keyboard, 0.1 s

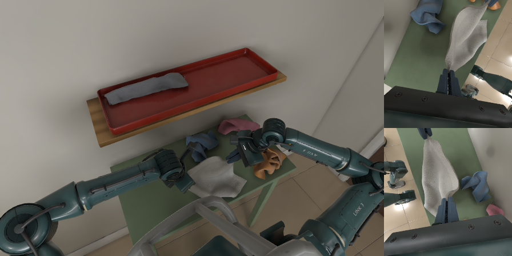R 128 667 446, -47 87 14, -30 -31 90, 3. L -38 674 372, 14 94 32, 64 16 -75, 4. Base. Camera 836, -1 75 67, 100 1 0

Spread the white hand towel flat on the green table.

R> a9 r11 s9 k1 q1 j1 L> a12 r12 s9 e1 x1
